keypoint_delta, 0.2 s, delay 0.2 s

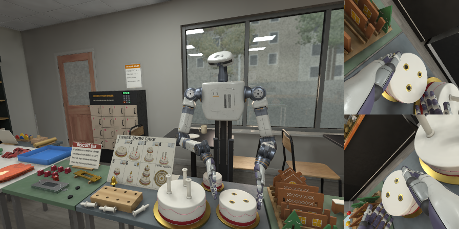R 253 462 797, 81 27 -52, -58 50 -64, 28, tips 55 104 74, 27 141 100, 4 153 102, -18 145 98, -40 120 88. L 312 477 770, -94 32 -6, -26 -63 73, 29, tips 55 -104 74, 27 -144 97, 4 -153 102, -17 -145 98, -40 -123 85. Base. Camera 588, -1 16 99, 100 4 0

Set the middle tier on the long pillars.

R508532491503498503497503497t500500500i500503496m500500500r500499500l500502497 L489507501498497502501503496t500500500i500500500m500500500r500500500 B500500500
